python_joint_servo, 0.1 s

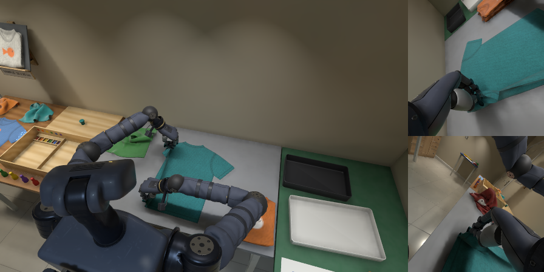R joints 64 26 -89 118 62 -39 3, 335 115 55, 0 28 -96, -1 96 28, 0, tips 15 52 119, 22 51 125, 7 57 127, -13 48 122, -28 49 109. L joints 73 26 -66 68 87 -78 -44, 622 117 95, -1 19 -98, -18 97 18, 0, tips 19 -50 120, 21 -60 126, 4 -52 124, -12 -50 122, -28 -52 109. Torso joints 629. Base. Camera -108 -300 1020, 66 20 -72, 28 -96 -2
right.servo_j([1.109, 0.447, -1.559, 2.061, 1.082, -0.674, 0.044])
right.gripper.move(0.000)
right.move_thumb(0.015, 0.052, 0.119)
right.move_index(0.022, 0.051, 0.125)
right.move_middle(0.007, 0.057, 0.127)
right.move_ring(-0.013, 0.048, 0.122)
right.move_little(-0.028, 0.049, 0.109)
left.servo_j([1.271, 0.461, -1.157, 1.191, 1.510, -1.363, -0.760])
left.gripper.move(0.000)
left.move_thumb(0.019, -0.050, 0.120)
left.move_index(0.021, -0.060, 0.126)
left.move_middle(0.004, -0.052, 0.124)
left.move_ring(-0.012, -0.050, 0.122)
left.move_little(-0.028, -0.052, 0.109)
torso.move(0.629)
base.move(0.000, 0.000, 0.000)

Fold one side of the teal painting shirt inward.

right.servo_j([1.104, 0.453, -1.560, 2.062, 1.085, -0.662, 0.034])
right.move_thumb(0.021, 0.077, 0.103)
right.move_index(0.019, 0.030, 0.113)
right.move_middle(0.005, 0.041, 0.118)
right.move_ring(-0.013, 0.047, 0.121)
left.servo_j([1.271, 0.454, -1.158, 1.190, 1.510, -1.366, -0.760])
left.move_thumb(0.021, -0.078, 0.102)
left.move_index(0.020, -0.033, 0.114)
left.move_middle(0.005, -0.044, 0.120)
